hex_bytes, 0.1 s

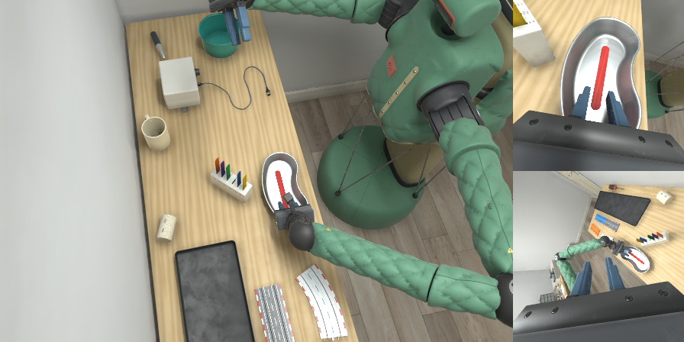R -17 729 690, 24 57 -79, -66 69 30, 26. L 129 1234 478, -14 71 69, 98 0 20, 30. Camera 1255, 2 90 43, 100 -3 0

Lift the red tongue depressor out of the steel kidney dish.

800800800800800800C447EA7F980F800800800BB4
